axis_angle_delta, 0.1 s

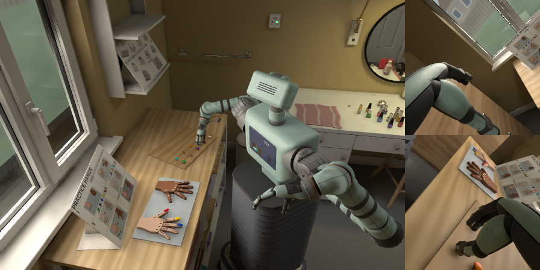R 141 -496 854, 4 2 -100, 83 56 4, 30, tips 13 18 104, 18 60 105, 3 61 105. L 354 363 1250, 38 -18 -91, -82 38 -42, 81, tips 13 10 103, 18 -89 104, 3 -90 105. Base. Camera 783 802 1930, -37 -73 -58, -88 47 -3

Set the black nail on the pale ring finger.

right position: -2.7 -3.4 -0.4; rotation: -0.05 0.19 -0.98 2.5; gripper: 3.0; thumb: 0.0 0.0 0.0; index: 0.0 0.0 0.0; middle: 0.0 0.0 0.0
left position: 0.0 0.0 0.0; rotation: 0.23 0.96 0.17 0.1; thumb: 0.0 0.0 0.0; index: 0.0 0.0 0.0
base: 0.0 0.0 0.0
